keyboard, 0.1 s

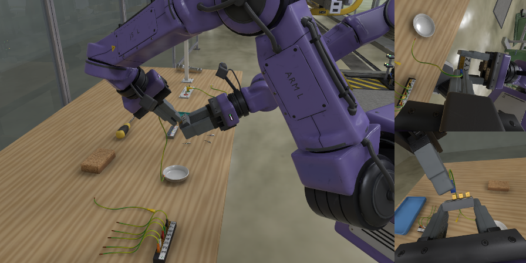R -25 343 722, -91 40 -10, -11 -2 99, 49. L -55 307 699, 57 73 37, 76 -64 8, 4. Camera 563, 0 44 90, 100 0 0

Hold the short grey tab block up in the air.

R> x10 L> d1 f2 x4
